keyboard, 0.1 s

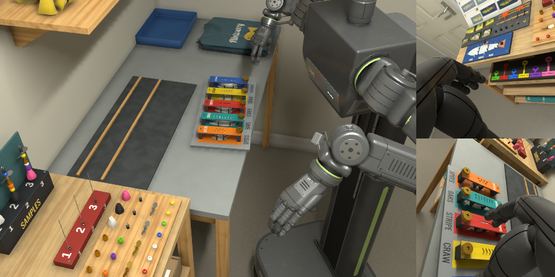R 186 951 1514, 0 100 0, -61 0 -79, 81, tips 12 -10 103, 20 89 104, 5 89 105, -8 34 55, -17 33 50. L 159 769 604, 0 100 0, 90 0 43, 81, tips 13 10 103, 18 -89 104, 3 -90 105, -11 -90 102, -24 -88 86. Base. Camera 1963, -1 67 74, 100 2 0

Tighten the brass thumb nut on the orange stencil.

esc
